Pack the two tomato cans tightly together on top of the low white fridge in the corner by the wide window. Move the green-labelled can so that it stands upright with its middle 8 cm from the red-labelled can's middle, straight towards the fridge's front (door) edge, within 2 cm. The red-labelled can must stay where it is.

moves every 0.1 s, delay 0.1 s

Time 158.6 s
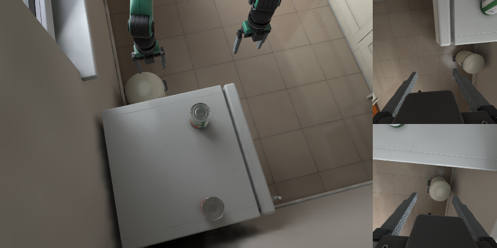C574 R465723370500600500403500476080e468619413 L554711384500600500403500477080e560606427

hold
B501501498
B502502492
B504504483
B506506474
B509508466
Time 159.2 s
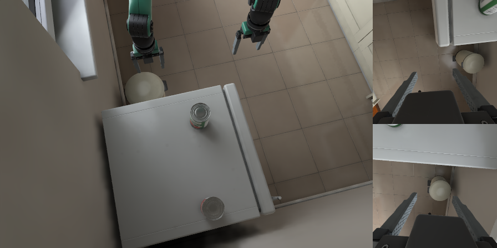C574 R464723370500600500402500479080e468619414 L553711383500600500402500479080e560606425

B511510459
B513512452
B514513445
B516515438
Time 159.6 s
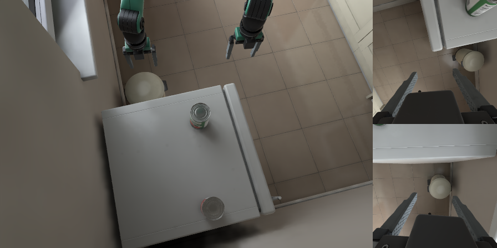C574 R456723374500600500400500491080e465619417 L546711376500600500400500491080e558606417

B518516432
B519517428
B520517425
B521518421
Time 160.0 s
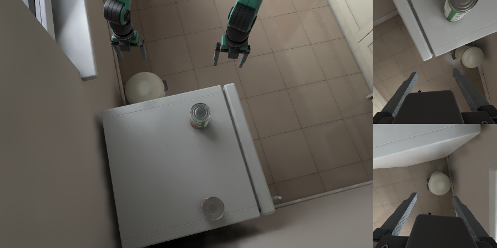C574 R445723383500600500401500511080e462619423 L534711367500600500401500511080e554606405

B522519418
B522520417
B523519417
B523519417
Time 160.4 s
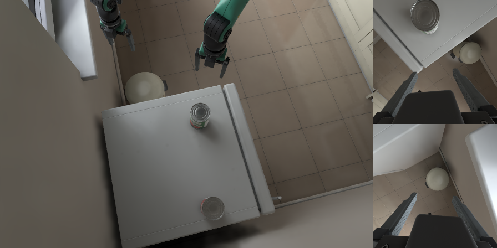C574 R434723396500600500406500534080e461619431 L516711360500600500406500534080e545606392

B522519418
B521519420
B520518423
B519517427
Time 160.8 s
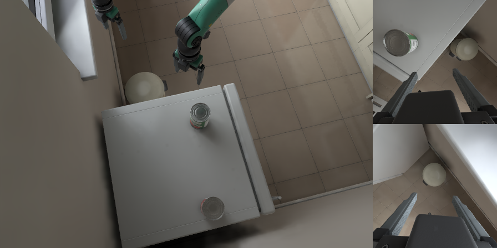C574 R427723412500600500417500556080e461619439 L497711356500600500417500556080e533606380

B518516432
B517515437
B515513443
B513512449
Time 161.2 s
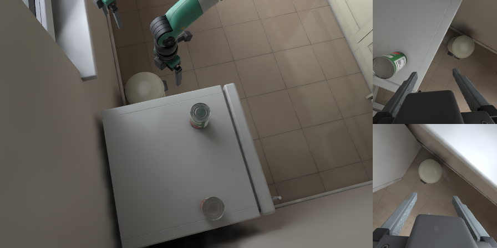C574 R424723426500600500431500572080e462619446 L481711357500600500431500572080e521606373

B511510456
B510509464
B508507472
B505505480
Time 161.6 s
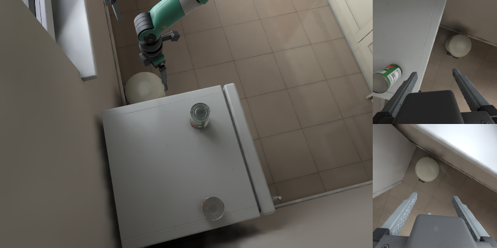C574 R423723436500600500441500581080e464619450 L471711360500600500441500581080e512606370

B502503489
hold
hold
hold
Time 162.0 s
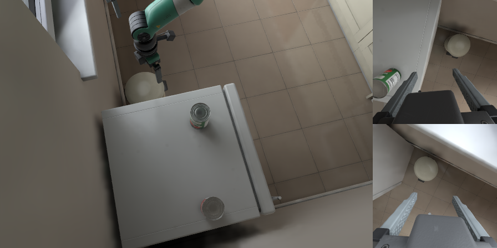C574 R423723439500600500444500583080e465619451 L468711361500600500444500583080e510606370

hold
L491507500496502506500
L481513500492503511500
L475518502489504517500e512519515
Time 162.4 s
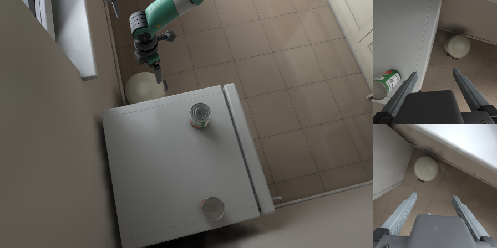C574 R423723439500600500444500583080e465619451 L467712360497600498445500583080e510607370

L473520503489504520500e520528517
L475518504490503521500e531538517
L479516504491502521500e534538516
Re501501500 L484513504491502522500e535535514
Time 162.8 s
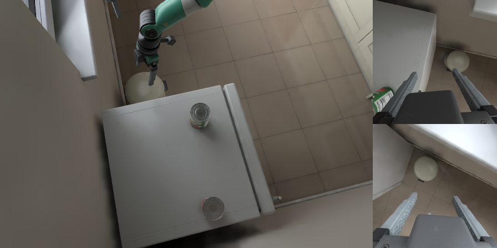C574 R423723439500600500444500583080e465618451 L459718361477596487448499586080e515615375

L488511503491502523500
L492508502492503524500
L497505500492504524500
L502502498493505524500
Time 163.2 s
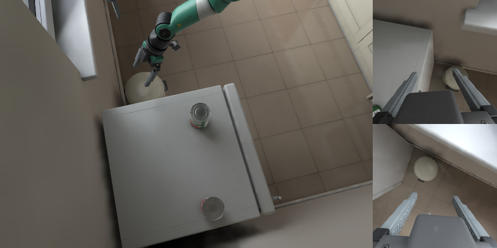C574 R423723439500600500444500583080e465619451 L455722362454586479451495587080e526625379

L507498495495506524500
L512494494497508523500
L515489492498509522500
L517486491499509520500
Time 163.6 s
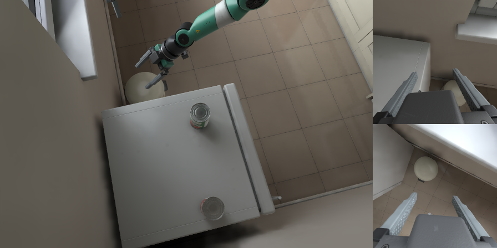C574 R423723439500600500444500583080e465618451 L457721360432571479459488591080e540633379

L516484492499508516500
L515485493499507511500
L514485495499507508500
L513486495499507506500
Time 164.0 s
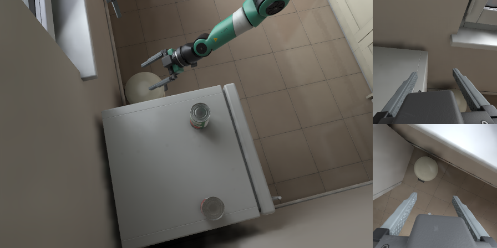C574 R423723439500600500444500583080e465618451 L462717358419557485470483594080e552637378

L514485495499507505500
L519479493497508505500
L526473489496510505500
L533468485495511503500
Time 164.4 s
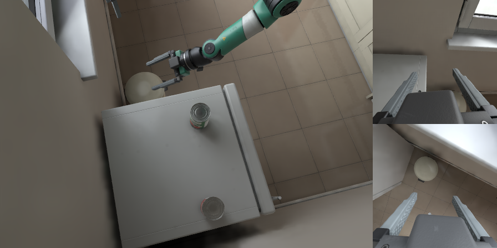C574 R423723439500600500444500583080e465618451 L466711356415551491479483596080e560639379

L538467481494510501500
L541467478494508497500
L544468476495505494500
L545467474495502491500
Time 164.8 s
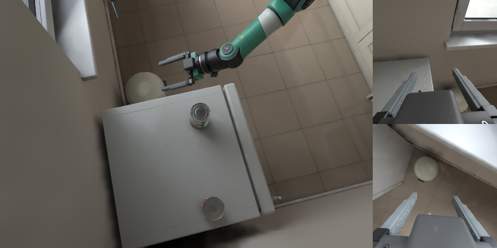C574 R423723439500600500444500583080e464618451 L478701350414550497490488599080e572640384

L547467472496499489500
L549465471496497487500
L550464471496495485500
L550463472496493484500
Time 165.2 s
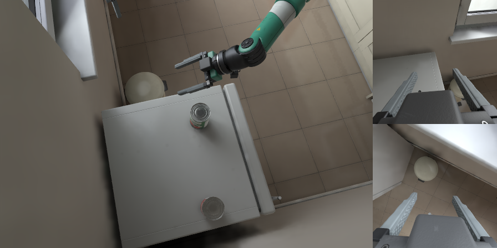C574 R423723439500600500444500583080e464618451 L493690341420560495489494599080e578640391

L550464474497492483500
L547465476498492483500
L544467479500493483500
L538472483502495483500
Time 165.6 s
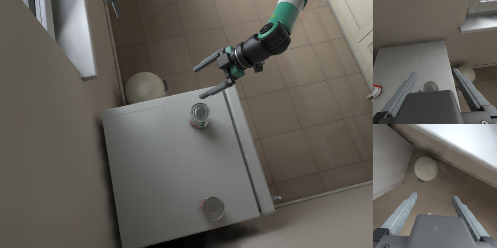C574 R423723439500600500444500583080e464618451 L508679333433573487480500598080e578639395

L531476488504497485500
L521484492503499489500
hold
hold
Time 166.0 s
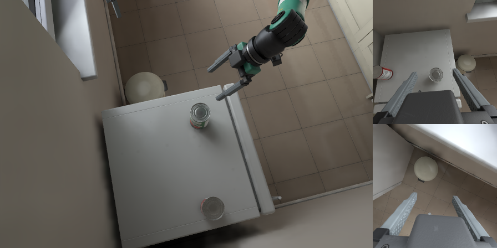C574 R423723439500600500444500583080e464618451 L518672330446583487476500597080e574640390

hold
L500499500
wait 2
R500502500e502504501 L500502500
R500507500e502509501 L500507500e500507499
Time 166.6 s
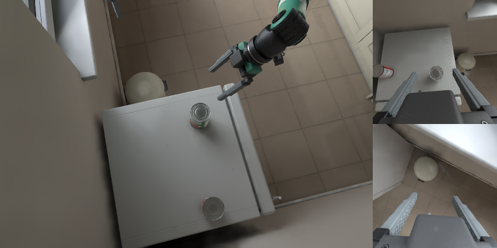C574 R423723439500600500444500583080e464618451 L519671329447584487476500597080e574640388

R500514500e501515500 L500514500e500514499
R500521500e500521500 L500521500e500521499
R500528500e498524499 L500528500e500526500
R500534500e498527500 L500533500e500529501
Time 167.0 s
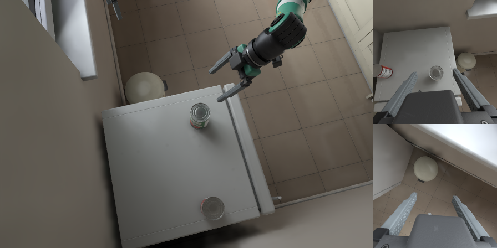C574 R423726439500600500444500583080e465622451 L519675329447584487477500597080e574643388

R499536500e499530500 L500536500e501530501
R499536500e501531500 L500535500e500531501
R498533499e501531500 L500532500e500531500
R499533499e501531500 L500532500e500531500
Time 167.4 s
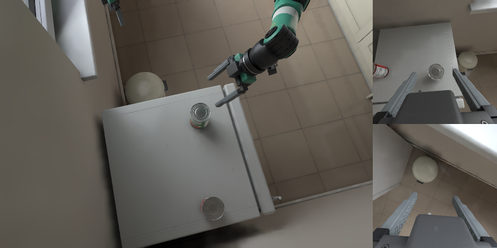C574 R424737439499600500444500583080e464631451 L519685329447584487477500597080e574653389

R499533499e500531500 L500531500e500531499
R499532500e500531500 L500531500e500531499
R499532500e500531500 L500530500e500531499
R498532500e500531500 L500531500e500531499
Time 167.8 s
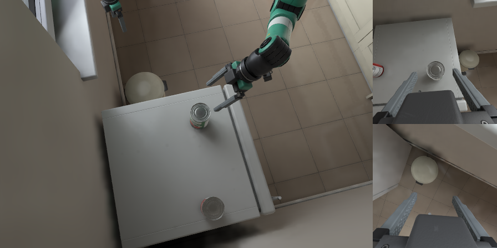C574 R424747439499600500444500583080e465641451 L519696329447584487477500597080e574663389

R498532500e500531500 L500531500e500531499
R498532500e500531500 L500531500e500531499
R499533500e501531500 L500532500e500531500
R499533499e501531500 L500532500e500531500
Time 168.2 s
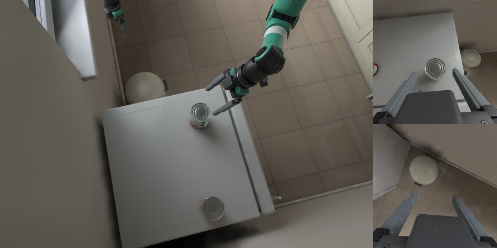C574 R424757439499600500444500583080e464651451 L519705329447584487477500597080e574673389

R499533499e501531500 L500532500e500531500
R499532499e500531500 L500531500e500531499
R499529500e500530500 L500527500e499531498
R499523500e502530501 L500522500e499528497
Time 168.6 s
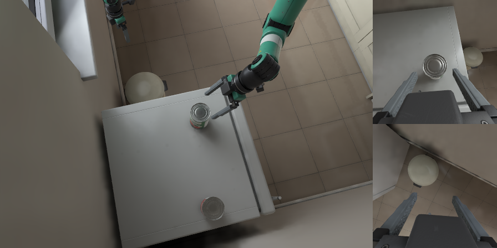C574 R424767439499600500444500583080e465661451 L519715329447584487477500597080e574683389

R499516500e502522501 L500515500e499520497
Re502512501
R500504500
hold
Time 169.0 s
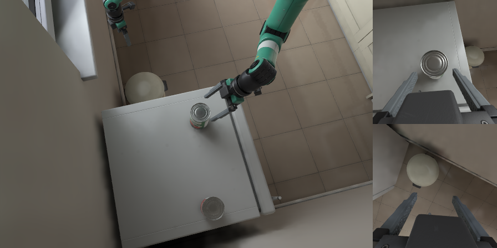C574 R423773439500600500444500583080e465669451 L519721329447584487477500597080e574690388

hold
hold
L497504499500500499500
L494509498
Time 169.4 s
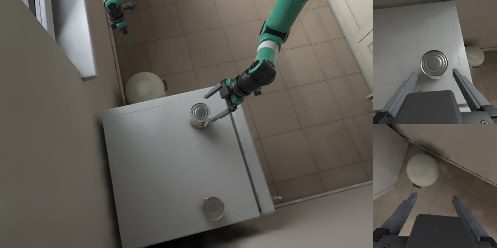C574 R423773439500600500444500583080e465669451 L518721329447584487477500597080e574690388

L490515497
L488520497
L486523496
L485524496
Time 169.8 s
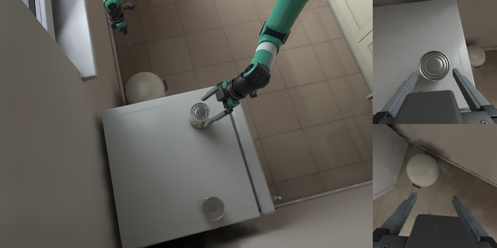C574 R423773439500600500444500583080e465669451 L515726328447584487477500597080e574690388

L485524496
L486523497
L488520498
L491516498
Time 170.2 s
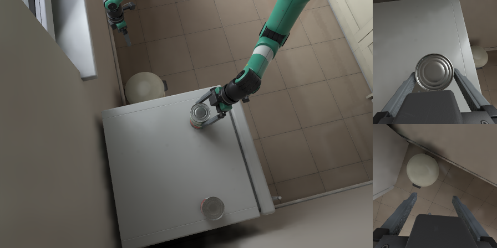C574 R423773439500600500444500583080e465669451 L511734327447584487477500597080e573690386

L494511498
L496506499501500500460
L497503499500500500460
L498502500500500500460
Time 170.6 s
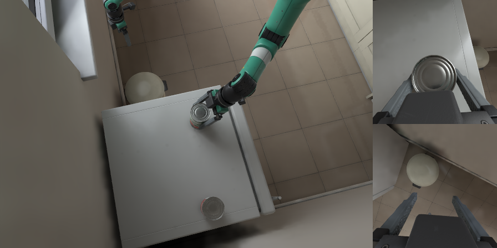C574 R423773439500600500444500583080e465669451 L509737327447584487477500597080e573690385

L499502500500500500460
L499502500500500500490
L499502500500500500490
L499501500500500500490
L499496500
L500490500
L499483500
L500480499
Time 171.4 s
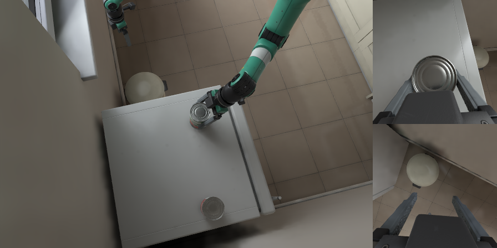C574 R423773439500600500444500583080e465669451 L508737327448584488477500597075e573691385

L500483499
hold
hold
hold
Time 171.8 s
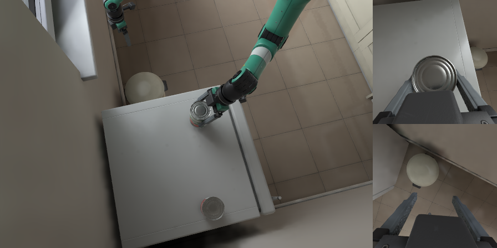C574 R423773439500600500444500583080e465669451 L508732327447584487477500597075e572691384

hold
L502499496500499500500
L504499491500498500500
L508499481500495500500
L513499470500493500500
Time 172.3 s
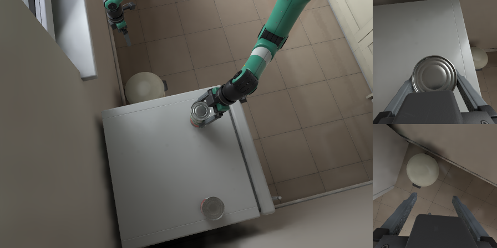C574 R423773439500600500444500583080e465669451 L509731326448584487476500597075e572691384

L518499458500490500500
L523499448500489500500
L526498442500487500500
L529498438499486500500
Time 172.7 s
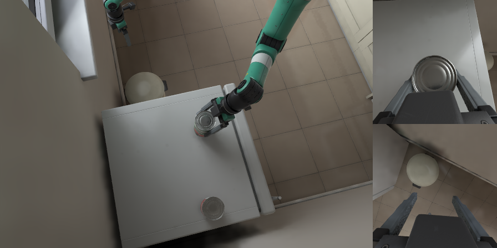C574 R423773439500600500444500583080e465669451 L513731314449584483467499595075e569690378

L530498437499486499500
L530499437499486499500
L530499436500486499500
L530499436500485500500
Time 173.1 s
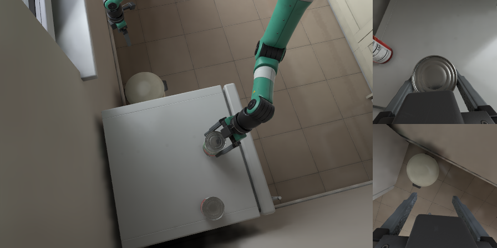C574 R423773439500600500444500583080e465669451 L522731295452584475454500589075e567689367

L529498436500485500500
L528498436499485500500
L526498435499485500500
L524498435499486500500
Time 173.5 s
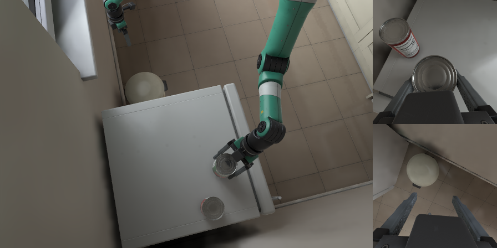C574 R423773439500600500444500583080e465669451 L531732275456584468440499580075e567684353

L521497437500486499500
L518498441500487499500
L513502454500490499500
L508507467499493500500
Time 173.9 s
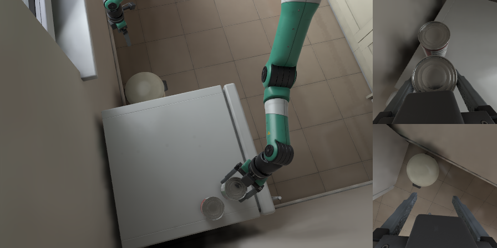C574 R423773439500600500444500583080e465669451 L538732255462584462429499570075e568675338

L504511482
L501512491
L499510496
L498509498
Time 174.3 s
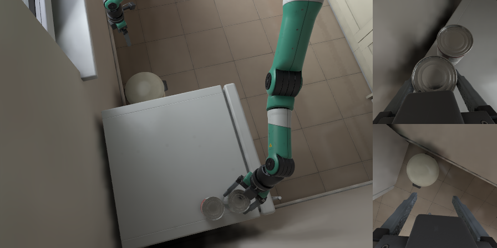C574 R423773439500600500444500583080e465669451 L540735246464584459425500566075e567669330

hold
hold
hold
hold
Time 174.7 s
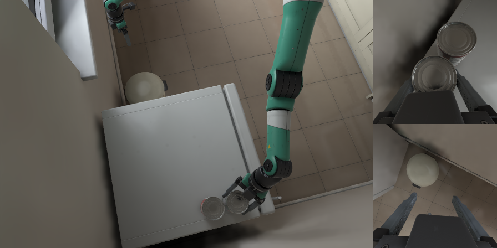C574 R423773439500600500444500583080e465669451 L540737246464584459425500566075e567668329

hold
L500501500501500500510
hold
hold
hold
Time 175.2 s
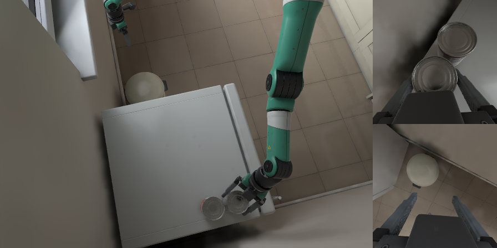C574 R423773439500600500444500583080e465669451 L539737246464584460425500566080e567667328

L501498502
L503492504
L506484508
L510476511
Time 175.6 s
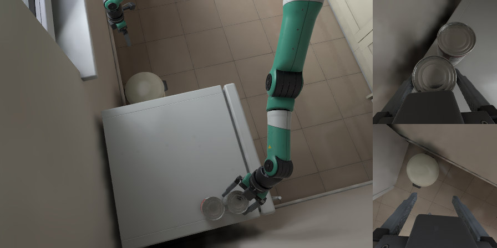C574 R423773439500600500444500583080e465669451 L540736247464584460425500566080e567668329

L513468515
L515462517
L516456519
L516452519
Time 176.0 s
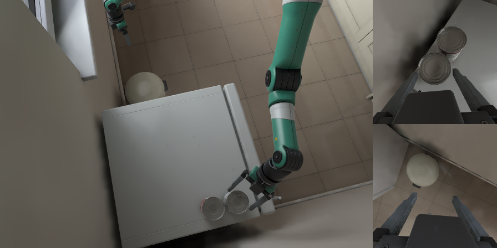C574 R423773439500600500444500583080e465669451 L544726251464584460425500566080e569673335

L515455517
L511464514
L508476510
hold
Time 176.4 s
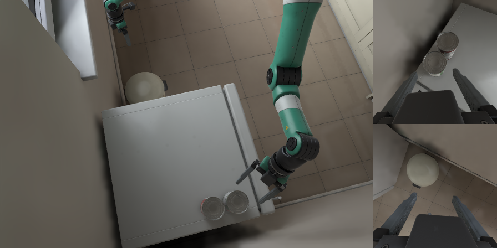C574 R423773439500600500444500583080e465669451 L548712256464584459425500566080e571676339

hold
hold
hold
hold
hold
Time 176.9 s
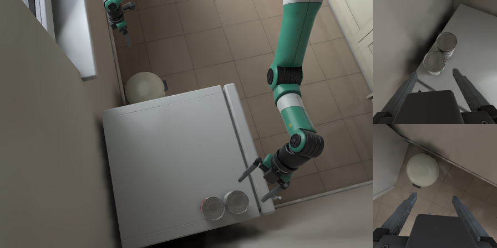C574 R423773439500600500444500583080e465669451 L549710257464584460425499566080e572676339

hold
L500500500500500499500
hold
hold
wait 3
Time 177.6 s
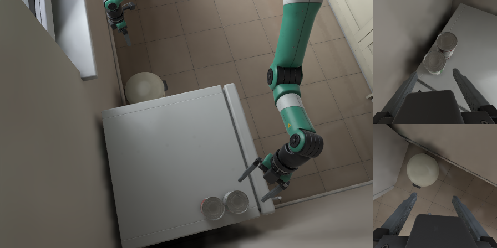C574 R423773439500600500444500583080e465669451 L549710257465585460425500566080e572676339

hold
hold
hold
hold
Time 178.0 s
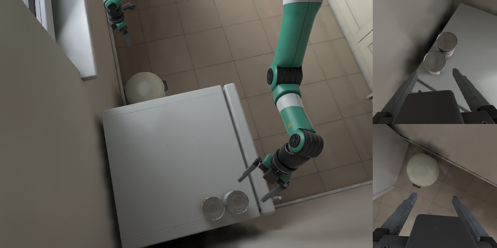C574 R423773439500600500444500583080e465669451 L549710257465585460425500566080e572676339

done
